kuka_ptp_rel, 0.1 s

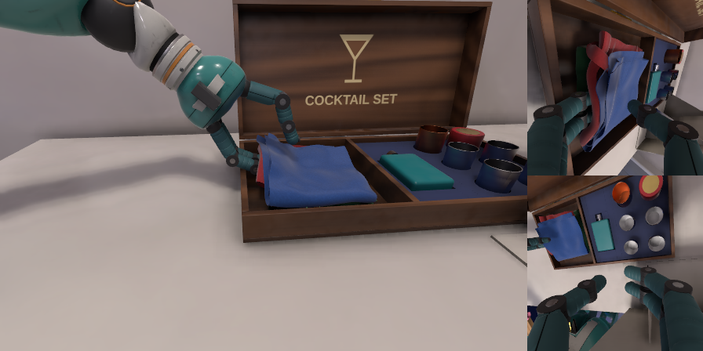R joints 116 79 -104 87 129 -77 115, 492 -292 229, 1 30 -95, -1 -95 -30, 22, tips 0 -20 146, 12 19 146, -12 20 147. L joints 81 49 -79 86 119 -38 133, 531 2 66, 10 -73 -68, 10 -67 74, 30, tips 0 24 145, 12 -23 146, -12 -24 147. Torso joints 481. Base. Head 3 29. Camera 199 5 203, 88 5 -48, 5 -100 0

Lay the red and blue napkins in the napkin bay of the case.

R: GRIP(21.9)
L: PTP_REL {A1 0.45, A2 0.16, A3 -0.33, A4 0.16, A5 -0.30, A6 -0.24, A7 0.54}
L: GRIP(31.9)
